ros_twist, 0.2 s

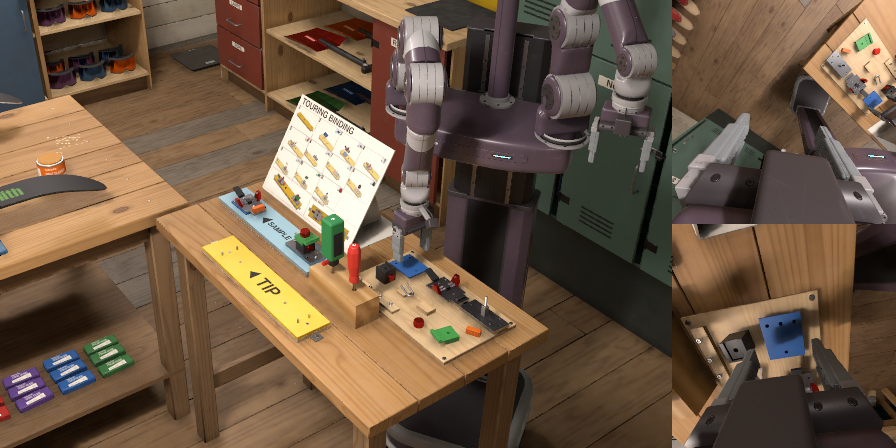R 233 -113 62, 0 0 -100, -85 52 0, 76. L 248 334 429, 0 0 -100, 0 -100 0, 94. Base. Camera 2002 431 1346, -77 -33 -55, -39 92 0

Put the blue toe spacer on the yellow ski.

right_twist: {linear: {x: -0.021, y: -0.036, z: 0.010}, angular: {x: 0.00, y: 0.00, z: 0.00}}
right_gripper: {position: 0.076}
left_twist: {linear: {x: 0.000, y: 0.000, z: 0.000}, angular: {x: 0.00, y: 0.00, z: 0.00}}
left_gripper: {position: 0.094}
cmd_vel: {linear: {x: 0.000, y: 0.000}, angular: {z: 0.00}}
